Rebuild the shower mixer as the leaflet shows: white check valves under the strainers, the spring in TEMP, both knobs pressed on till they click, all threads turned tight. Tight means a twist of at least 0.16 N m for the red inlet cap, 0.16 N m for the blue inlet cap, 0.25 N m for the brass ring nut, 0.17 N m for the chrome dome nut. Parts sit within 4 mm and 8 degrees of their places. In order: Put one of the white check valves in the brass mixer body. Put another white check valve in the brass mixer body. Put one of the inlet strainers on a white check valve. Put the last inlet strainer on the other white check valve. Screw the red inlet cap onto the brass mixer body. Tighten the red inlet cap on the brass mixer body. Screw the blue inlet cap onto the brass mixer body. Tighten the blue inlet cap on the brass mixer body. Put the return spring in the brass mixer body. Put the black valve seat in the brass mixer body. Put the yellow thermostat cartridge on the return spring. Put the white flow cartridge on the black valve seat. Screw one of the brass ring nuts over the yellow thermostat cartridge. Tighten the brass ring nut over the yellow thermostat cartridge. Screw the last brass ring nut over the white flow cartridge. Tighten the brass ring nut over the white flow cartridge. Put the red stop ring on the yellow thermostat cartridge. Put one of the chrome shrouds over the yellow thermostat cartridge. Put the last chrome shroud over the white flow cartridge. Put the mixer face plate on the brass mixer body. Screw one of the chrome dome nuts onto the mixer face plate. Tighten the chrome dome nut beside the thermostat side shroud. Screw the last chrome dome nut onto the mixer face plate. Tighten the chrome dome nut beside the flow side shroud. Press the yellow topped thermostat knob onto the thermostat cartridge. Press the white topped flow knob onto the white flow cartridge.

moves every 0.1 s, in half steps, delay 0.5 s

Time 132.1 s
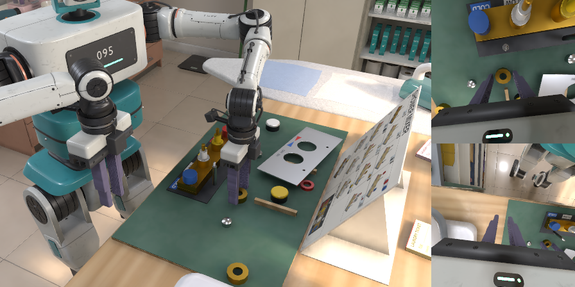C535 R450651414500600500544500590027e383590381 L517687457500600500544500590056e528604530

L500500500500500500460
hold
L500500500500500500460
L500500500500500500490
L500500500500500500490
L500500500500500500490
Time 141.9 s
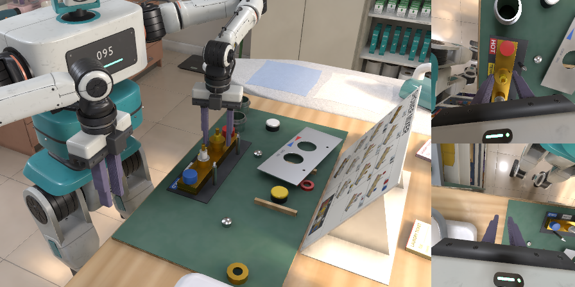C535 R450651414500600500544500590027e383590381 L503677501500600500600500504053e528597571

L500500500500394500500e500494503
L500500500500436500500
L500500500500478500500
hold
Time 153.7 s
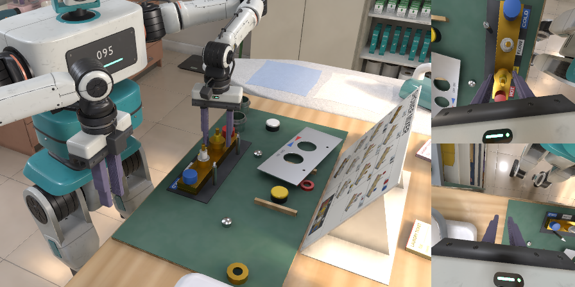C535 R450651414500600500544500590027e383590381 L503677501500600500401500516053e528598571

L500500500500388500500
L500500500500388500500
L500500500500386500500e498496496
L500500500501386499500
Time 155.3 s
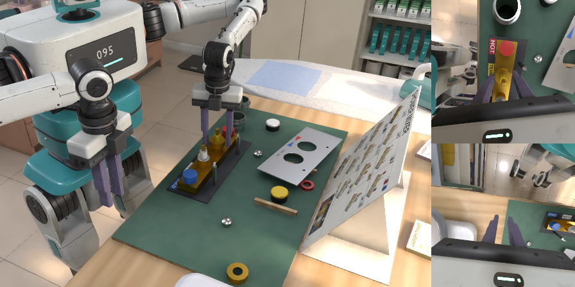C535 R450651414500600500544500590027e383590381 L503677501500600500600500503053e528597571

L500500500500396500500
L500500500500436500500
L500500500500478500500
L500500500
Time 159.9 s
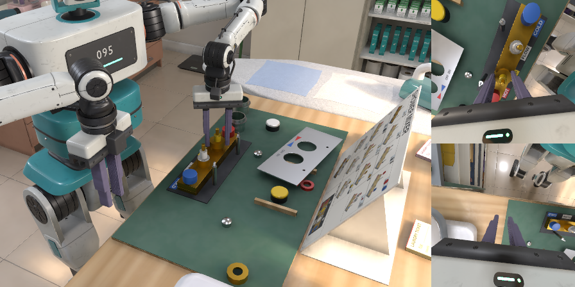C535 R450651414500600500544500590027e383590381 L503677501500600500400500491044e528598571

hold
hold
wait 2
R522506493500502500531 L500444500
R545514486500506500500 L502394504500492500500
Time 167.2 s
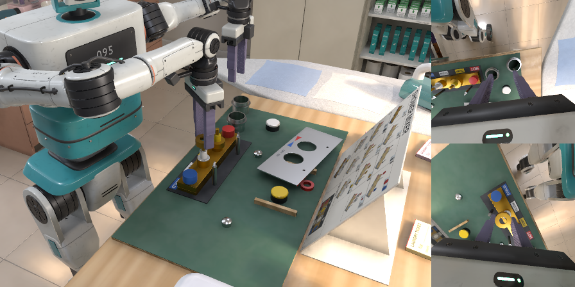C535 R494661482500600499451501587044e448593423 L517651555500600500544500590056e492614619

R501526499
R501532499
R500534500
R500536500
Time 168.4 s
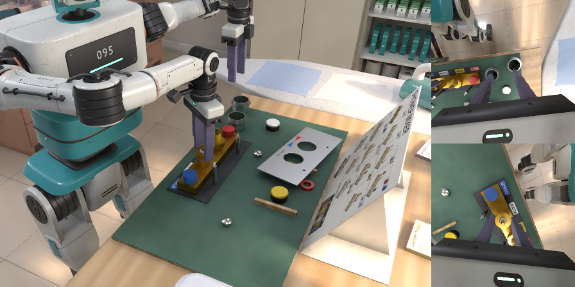C535 R494675482500600500450500587044e449599423 L517651555500600500544500590056e492615619

R500504500
R500500500
R500498500
R503498500
R503502500
R500508500
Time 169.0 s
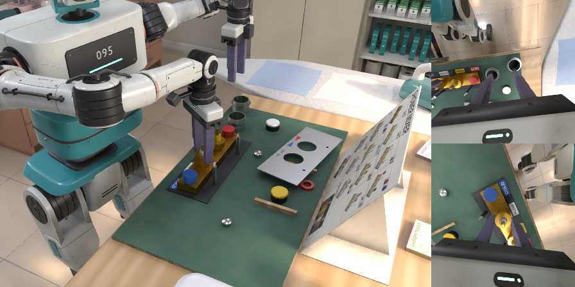C535 R494675482500600500450500587044e449599422 L517651555500600500544500590056e492615619

hold
hold
R500504500
R500502500
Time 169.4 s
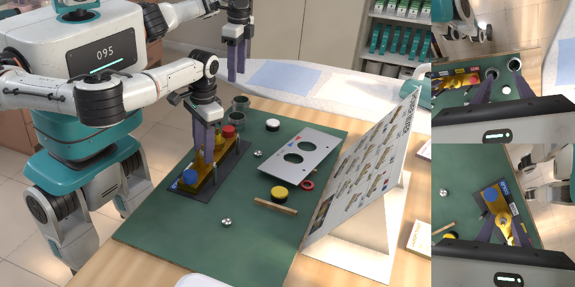C535 R494675482500600500450500587044e450599423 L517651555500600500544500590056e492615619

hold
hold
R501502501
hold
R499502501
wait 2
R497502500
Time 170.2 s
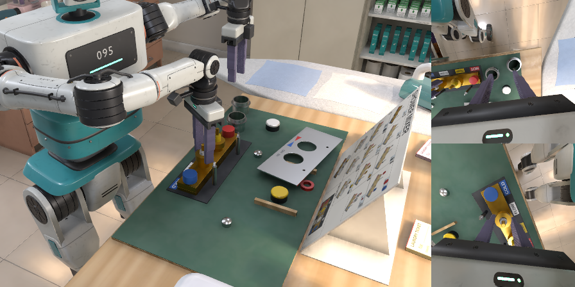C535 R494675482499600500450500587044e450599423 L517651555500600500544500590056e492615619

hold
R500502497
hold
R501498499
R503498500
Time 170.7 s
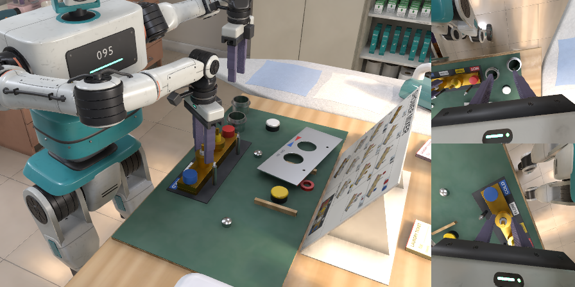C535 R494675483500600500450500587044e450599423 L517651555500600500544500590056e492615619

hold
R500502500
hold
R500502500
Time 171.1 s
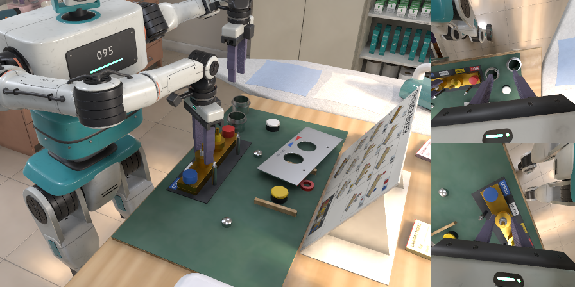C535 R494675482500600500450500587044e449599423 L517651555500600500544500590056e492615619

hold
hold
R500502500
R500504500
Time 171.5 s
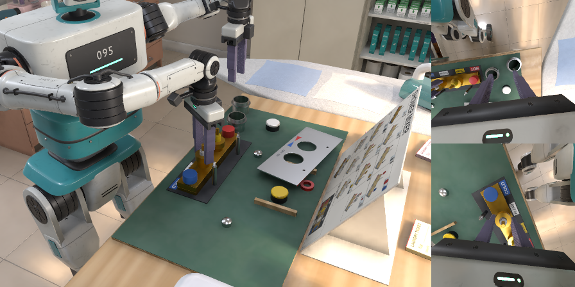C535 R494676482500600500450500587044e450599423 L517651555500600500544500590056e492615619

hold
hold
R501502499500548500500
R501502499500594500500
R501502499499610499500
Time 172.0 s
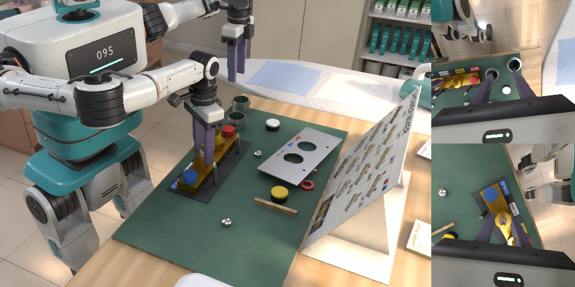C535 R494676483500600500450500587044e450599423 L517651555500600500544500590056e492615619

R500502500499612499500
R500502500499612499500
R500502500499612499500
R500502500499614499500
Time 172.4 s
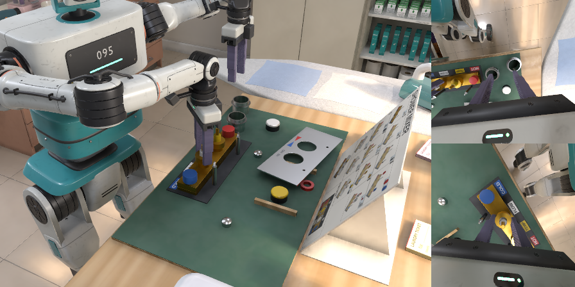C535 R494676482500600500483500599044e450599423 L517651555500600500544500590056e492615619

R500502500500614500500
R500502500500612500500e499482504
R500502500499612499500
R500502500499612499500
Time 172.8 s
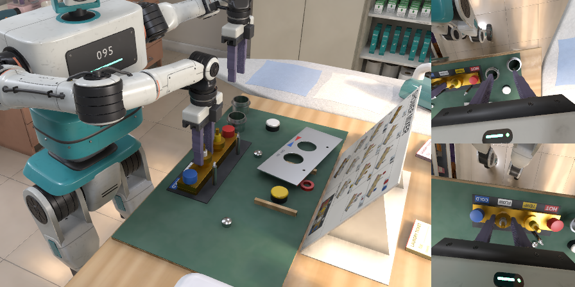C535 R494676482500600500563500578044e449597423 L517651555500600500544500590056e492615619

R500502500500612500500
R500502500499612499500
R500502500499612499500
R500502500499612499500
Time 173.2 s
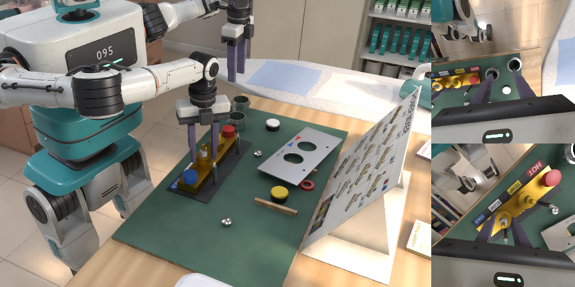C535 R494676482500600500600500503044e449594424 L517651555500600500544500590056e492615619

R500502500499612499500
R500502500499614499500
R500502500499614499500e499476513
R500502500499612499500
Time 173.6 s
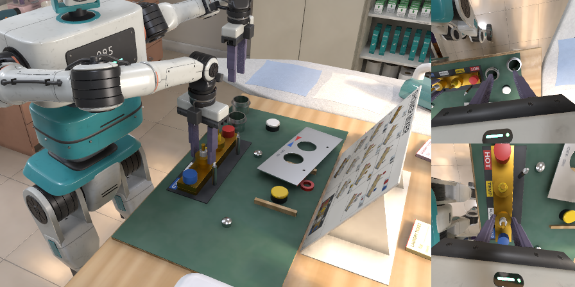C535 R494676482500600500568500427044e449591424 L517651555500600500544500590056e492615619

R500502500500612500500
R500502500500612500500
R500502500500612500500
R500502500500612500500
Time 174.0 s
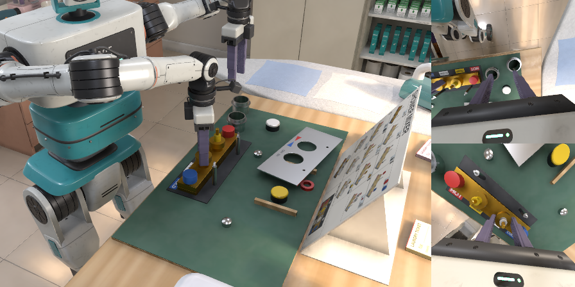C535 R493676482500600500489500401044e449587426 L517651555500600500544500590056e492615619

R500502500500612500500e497470524
R500502500500612500500
R500502500500606500500
R500502500500566500500
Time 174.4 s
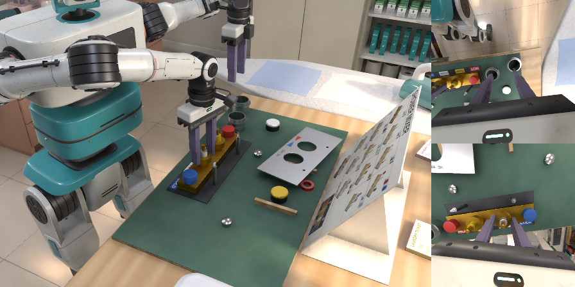C535 R494676483500600500418500443044e448582429 L517651555500600500544500590056e492615619

R500502500500522500500
hold
hold
R500500500500500500500
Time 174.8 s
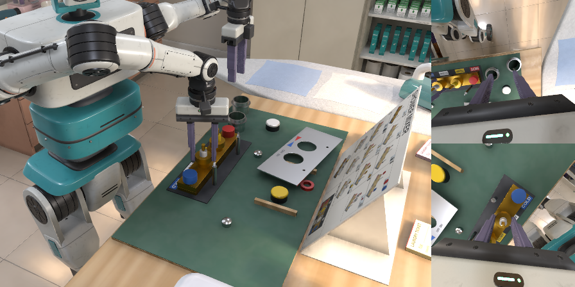C535 R494676483500600500403500523044e447576433 L517651555500600500544500590056e492615619

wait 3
R500500500500500500510
R500500500500500500509
hold
hold
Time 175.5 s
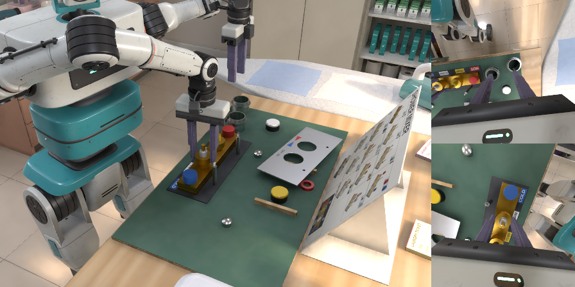C535 R494676483500600500406500533044e447575434 L517651555500600500544500590056e492615619

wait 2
R500500500500480500500
R500500500500436500500
R500502500500400500500
R501502499500388500500
R501500499500386500500
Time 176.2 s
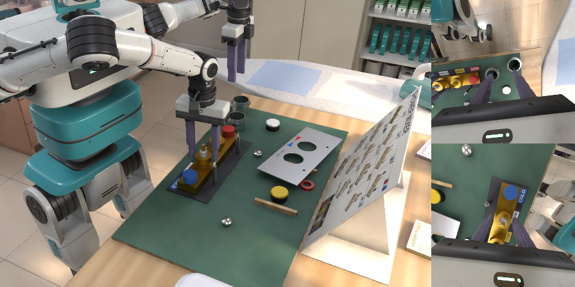C535 R494676483500600500406500533053e447575434 L517651555500600500544500590056e492615619

R500500500500386500500
R500500500500386500500
R500500500500386500500
R500500500500386500500
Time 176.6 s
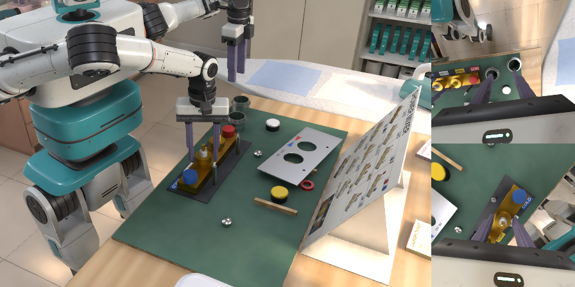C535 R494677483500600500402500479053e448580430 L517651555500600500544500590056e492615619

R500500500500384500500
R500500500500384500500
R500500500500386500500
R499500499500386500500
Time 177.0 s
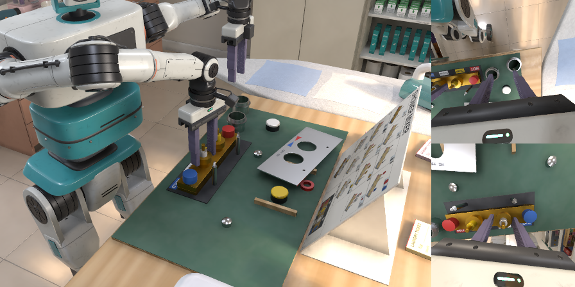C535 R494677483500600500452500412053e449586427 L517651555500600500544500590056e492615619

R500500500500386500500
R500500500500386500500
R500500500500386500500e500506497
R500500500500386500500
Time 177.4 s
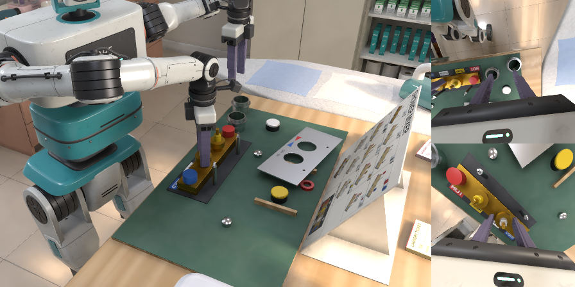C535 R494676483500600500537500407053e449591425 L517651555500600500544500590056e492615619

R500500500500386500500
R500500500500386500500
R500500500500384500500
R500500500499384501500
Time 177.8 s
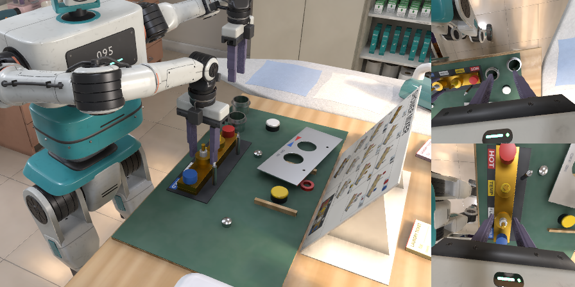C535 R494676482500600500595500469053e449593424 L517651555500600500544500590056e492615619

R500500500499386501500
R500500500500386500500
R500500500500386500500
R500500500500404500500
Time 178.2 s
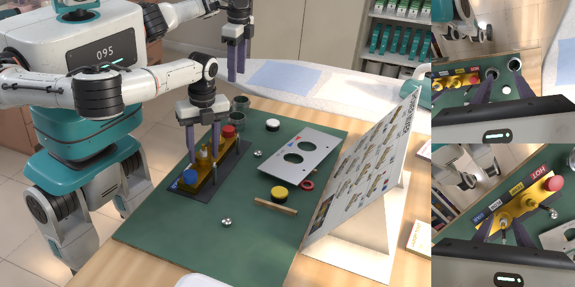C535 R494676482500600500585499553053e449596423 L517651555500600500544500590056e492615619

R500500500500448500500
hold
hold
R500500500500500500460
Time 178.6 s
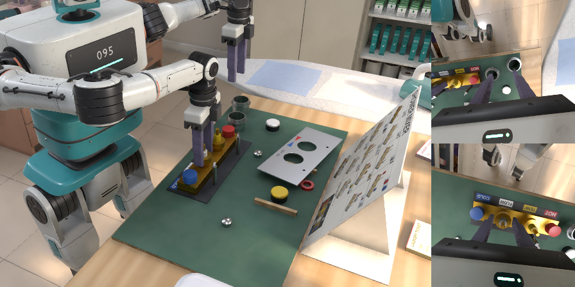C535 R494676482500600500514500599053e449599422 L517651555500600500544500590056e492615619

R500500500500500500460
R500500500500500500460
R500500500500500500460
R500500500500504500490
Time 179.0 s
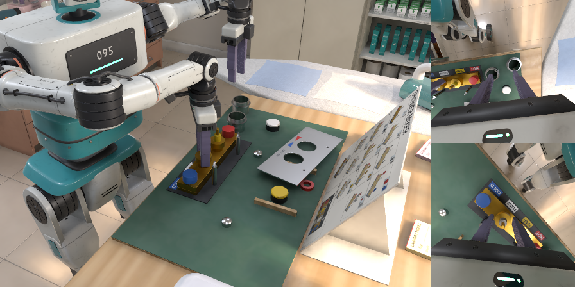C535 R494676482500600500480500598053e449600422 L517651555500600500544500590056e492615619

R500500500500540500490
R500500500500586500490
R500500500500608500500e502484507
R500500500500614500500
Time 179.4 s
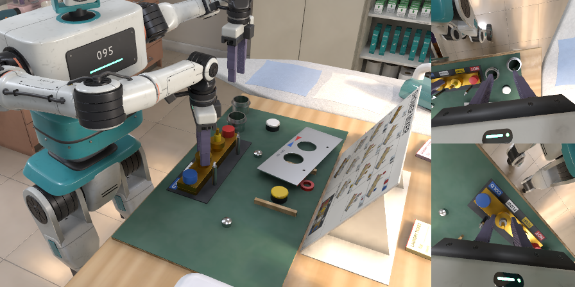C535 R494676482500600500480500598044e449600422 L517651555500600500544500590056e492615619

R500500500500616500500
R500500500500614500500
R500500500500614500500
R500500500500614500500
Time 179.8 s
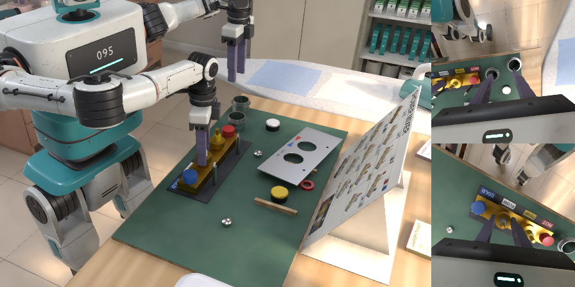C535 R494676482500600500533500594044e449598423 L517651555500600500544500590056e492615619

R500500500500614500500
R500500500500616500500
R500500500500616500500
R500500500500614500500e499480507
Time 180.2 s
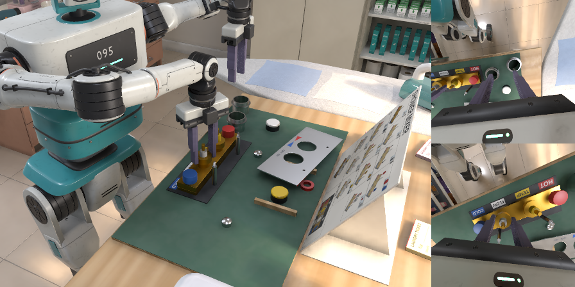C535 R494676482500600500593500535044e449596423 L517651555500600500544500590056e492615619

R500500500500614500500
R500500500500614500500
R500500500500616500500
R500500500500616500500
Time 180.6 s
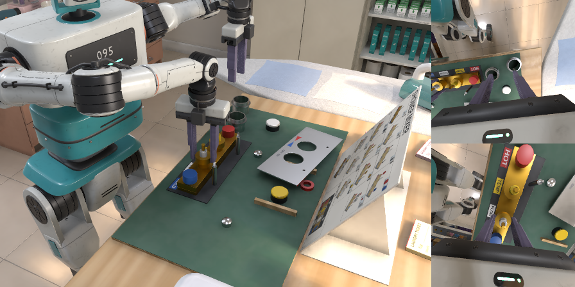C535 R494676482500600500587500451044e449593424 L517651555500600500544500590056e492615619

R500500500500614500500
R500500500500614500500
R500500500500614500500e498474514
R500500500500614500500
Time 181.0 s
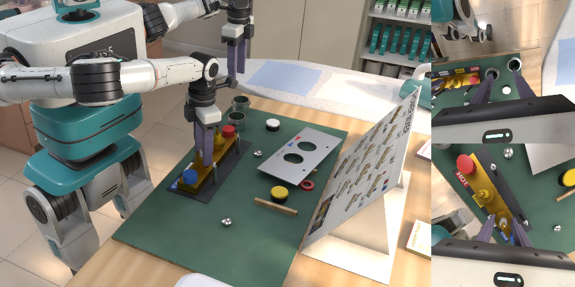C535 R494677482500600500519500402044e449589426 L517651555500600500544500590056e492615619

R500500500500616500500
R500500500499616499500
R500500500499614499500
R500500500499610499500
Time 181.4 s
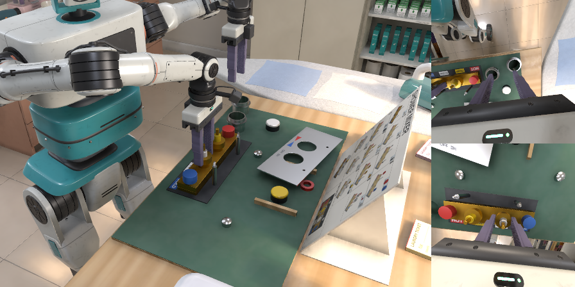C535 R494677482500600500437500422044e448584428 L517651555500600500544500590056e492615619

R500500500499576499500
R500500500499530499500
hold
hold
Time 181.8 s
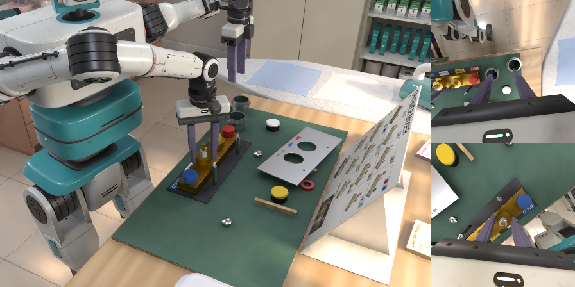C535 R494677482500600500400500499044e448579431 L517651555500600500544500590056e492615619

R500500500499500499510
R500500500499500499509
hold
hold
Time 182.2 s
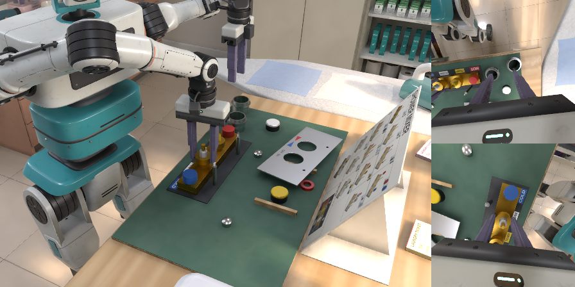C535 R494677482500600500405500532044e447576433 L517651555500600500544500590056e492615619

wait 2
R501500499500482500500
R500500500500438500500
R500500500500402500500
R500500500500390500500
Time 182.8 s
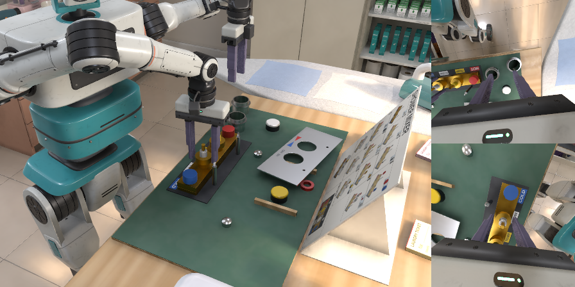C535 R494677482500600500405500532053e447576433 L517651555500600500544500590056e492615619

R500500500499388501500
R500500500499388501500
R501500501500388500500
R500500500500388500500
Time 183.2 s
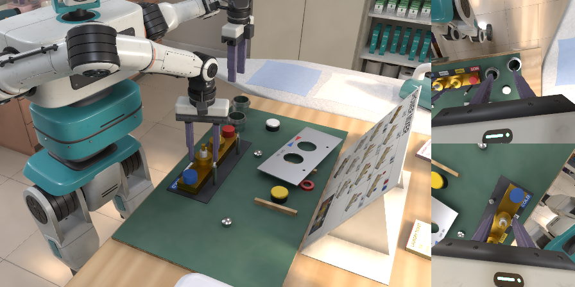C535 R494677482500600500400500491053e448579431 L517651555500600500544500590056e492615619

R500500500500388500500
R500500500500388500500
R500500500500388500500
R500500500501386501500
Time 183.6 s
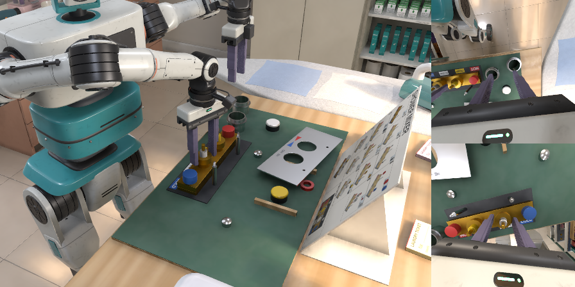C535 R494677482500600500441500419053e448585428 L517651555500600500544500590056e492615619

R500502500500386500500
R500500500500388500500
R500500500500388500500e501508499
R500500500500388500500
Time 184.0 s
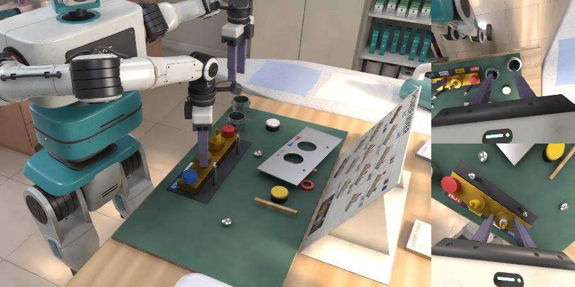C535 R494676483500600500523500403053e449590425 L517651555500600500544500590056e492615619

R500500500500388500500
R500500500499388501500
R500500500499388501500
R500500500500388500500
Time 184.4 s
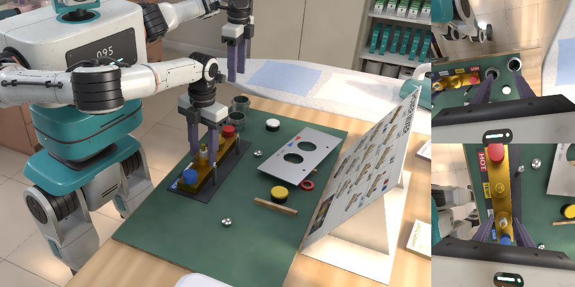C535 R494677482500600500589500454053e449593424 L517651555500600500544500590056e492615619

R500500500500388500500
R500502500500388500500
R500500500500404500500
R500500500500448500500
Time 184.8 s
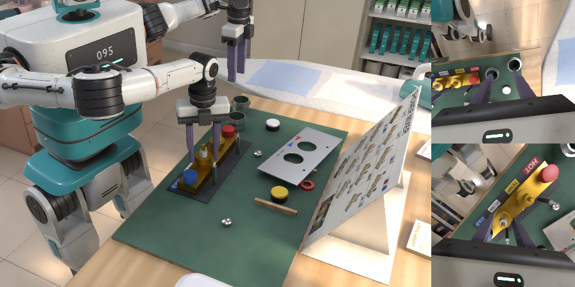C535 R494677482500600500593500537053e449596423 L517651555500600500544500590056e492615619

hold
hold
R500500500499500501460
R500500500500500500460
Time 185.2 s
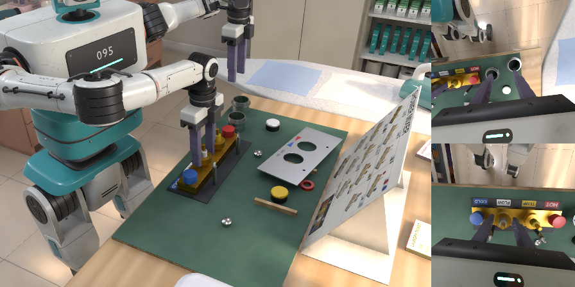C535 R494677482500600500545500589053e449598423 L517651555500600500544500590056e492615619

R500500500500502500460
hold
R500500500500500500500
R500500500500500500490
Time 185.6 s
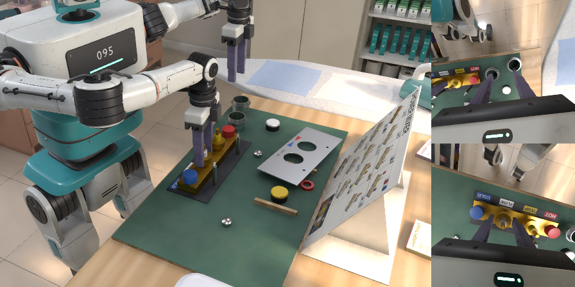C535 R494677482500600500532500595053e449599423 L517651555500600500544500590056e492615619

R500500500500502500490
R500500500500538500490
R500500500500584500500
R500500500500608500500
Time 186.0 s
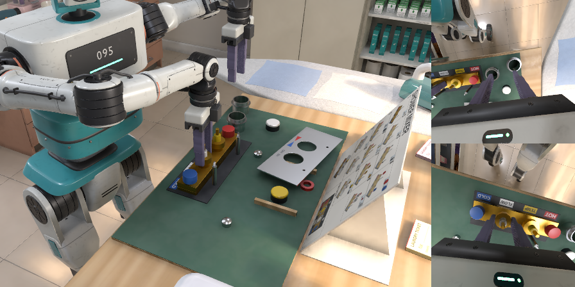C535 R494677482500600500532500595044e449599423 L517651555500600500544500590056e492615619

R500500500500612500500e500482506
R500500500500612500500
R500500500500612500500
R500500500500612500500
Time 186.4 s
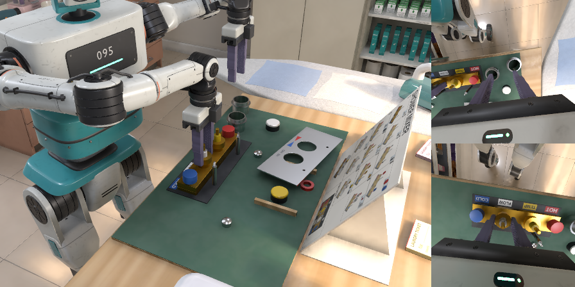C535 R494677482500600500560500580044e449598423 L517651555500600500544500590056e492615619

R500500500500612500500
R500500500500614500500
R500500500500614500500
R500500500500612500500
